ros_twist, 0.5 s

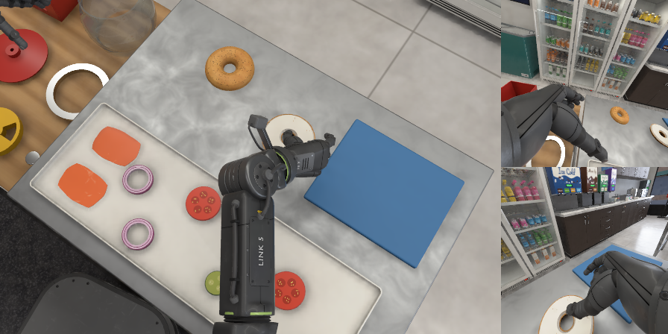R 616 -386 972, 66 24 -71, 34 -94 0, 38, tips 13 4 105, 13 73 105, 5 36 62, -9 33 56, -18 33 50. L 553 92 1118, 13 -77 -63, -96 -24 10, 81, tips 13 10 103, 18 -89 104, 3 -89 105, -11 -90 102, -24 -88 86. Base. Camera 254 -452 1765, 31 16 -94, 42 -91 -1

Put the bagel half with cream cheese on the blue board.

right_twist: {linear: {x: 0.026, y: 0.009, z: -0.082}, angular: {x: 0.00, y: 0.00, z: 0.00}}
right_gripper: {position: 0.035}
right_thumb: {thumb_x: 0.000, thumb_y: 0.004, thumb_z: -0.001}
right_index: {index_x: 0.000, index_y: 0.000, index_z: 0.000}
right_middle: {middle_x: 0.000, middle_y: 0.002, middle_z: -0.002}
right_ring: {ring_x: 0.000, ring_y: 0.000, ring_z: 0.000}
right_little: {little_x: 0.000, little_y: 0.000, little_z: 0.000}
left_twist: {linear: {x: 0.000, y: 0.000, z: 0.000}, angular: {x: 0.00, y: 0.00, z: 0.00}}
left_gripper: {position: 0.081}
left_thumb: {thumb_x: 0.000, thumb_y: 0.000, thumb_z: 0.000}
left_index: {index_x: 0.000, index_y: 0.000, index_z: 0.000}
left_middle: {middle_x: 0.000, middle_y: 0.000, middle_z: 0.000}
left_ring: {ring_x: 0.000, ring_y: 0.000, ring_z: 0.000}
left_little: {little_x: 0.000, little_y: 0.000, little_z: 0.000}
cmd_vel: {linear: {x: 0.000, y: 0.000}, angular: {z: 0.000}}
